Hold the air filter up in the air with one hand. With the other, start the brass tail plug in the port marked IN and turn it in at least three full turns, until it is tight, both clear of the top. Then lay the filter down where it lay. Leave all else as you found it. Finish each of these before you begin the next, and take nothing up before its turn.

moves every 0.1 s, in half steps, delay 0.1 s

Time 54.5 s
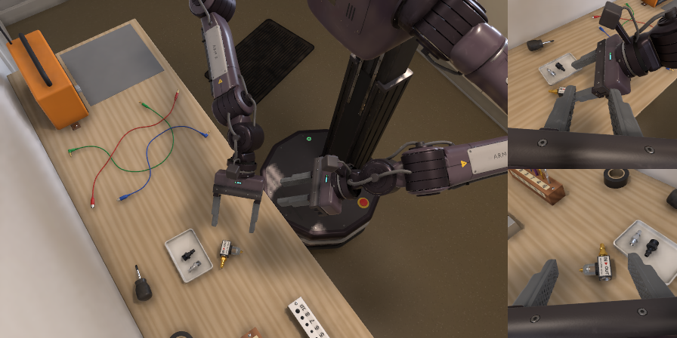C563 R488745339486564424402500518079e474693467 L515713346419557511516503599037e644675357

R501490504
hold
hold
hold
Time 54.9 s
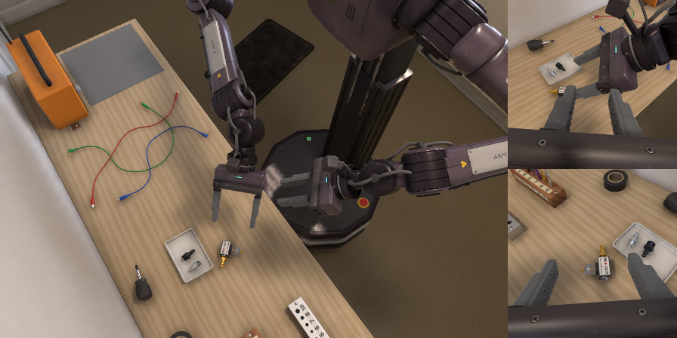C563 R489743339486564424402500518079e474693467 L515713345419557511515503599037e644675357

hold
hold
hold
hold
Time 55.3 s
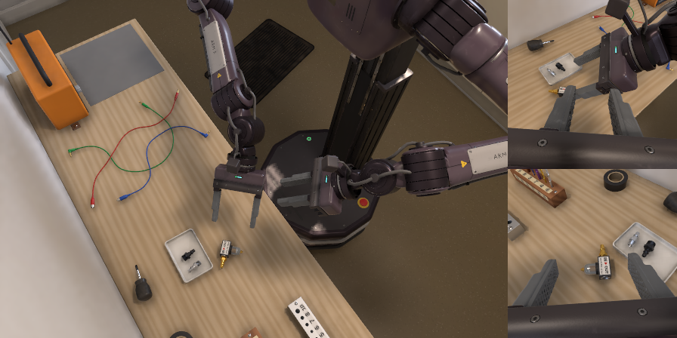C563 R489743339486564424402500518079e474693467 L515713346419557511516503599037e644675357

hold
hold
hold
hold
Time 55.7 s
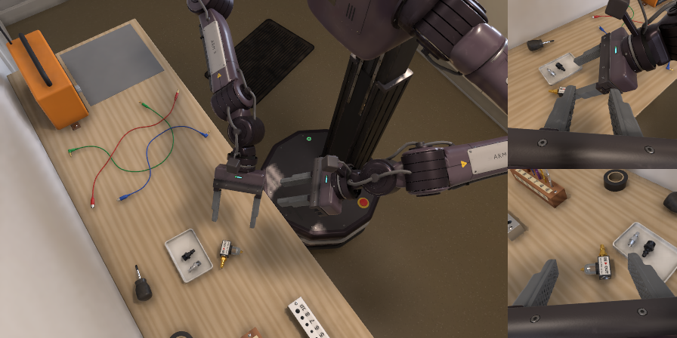C563 R489743339486564424402500518079e474693467 L515713346419557511516503599037e644675357

done
